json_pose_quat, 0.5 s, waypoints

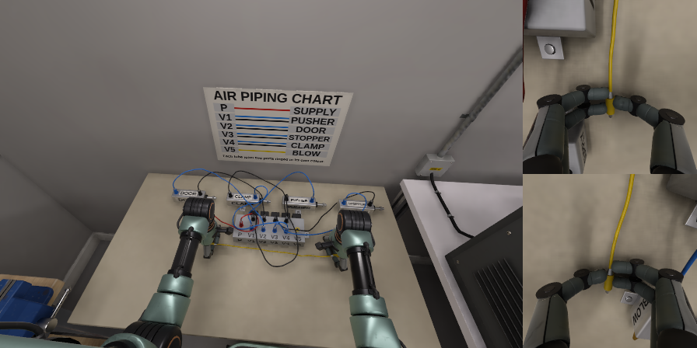R 453 -207 -2, 0 0 -100, 94 33 0, 5, tips 0 -12 129, 12 10 130, -12 10 130. L 453 212 -3, 1 0 -100, -100 -1 -1, 4, tips 0 12 127, 12 -9 129, -12 -10 129. Base. Camera 130 8 769, 66 7 -75, 10 -100 0
{"right": {"position": [0.453, -0.207, -0.002], "rotation": [0.003, 0.579, 0.815, 0.000], "gripper": 0.005, "thumb": [0.000, -0.012, 0.129], "index": [0.012, 0.010, 0.130], "middle": [-0.012, 0.010, 0.130]}, "left": {"position": [0.453, 0.212, -0.003], "rotation": [0.002, -0.709, 0.705, -0.003], "gripper": 0.004, "thumb": [0.000, 0.012, 0.127], "index": [0.012, -0.009, 0.129], "middle": [-0.012, -0.010, 0.129]}, "base": [0.000, 0.000, 0.000]}

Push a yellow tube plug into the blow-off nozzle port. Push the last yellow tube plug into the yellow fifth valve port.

{"right": {"position": [0.404, -0.207, 0.020], "rotation": [-0.003, 0.583, 0.812, 0.001], "gripper": 0.000, "thumb": [0.000, 0.001, 0.121], "index": [0.012, -0.001, 0.124], "middle": [-0.012, -0.001, 0.125]}, "left": {"position": [0.423, 0.211, 0.012], "rotation": [0.001, -0.709, 0.705, -0.002], "gripper": 0.000, "thumb": [0.000, -0.003, 0.118], "index": [0.012, 0.004, 0.122], "middle": [-0.012, 0.004, 0.122]}}
